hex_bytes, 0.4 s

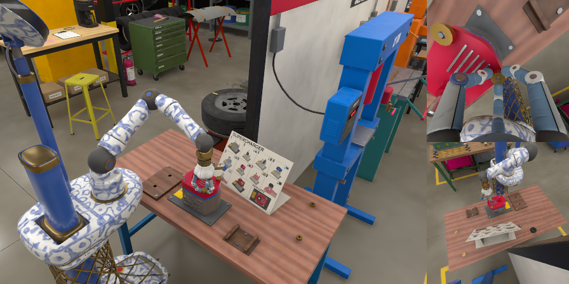R -34 947 1036, 0 100 0, -41 -1 -91, 23, tips 0 -19 146, 19 4 145, -17 11 146. Base. Camera 1124, 0 55 83, 100 0 0

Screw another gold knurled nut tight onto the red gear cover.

8027FC8097FF7FE7F2C1380078E80A8488588087B3829806800800800
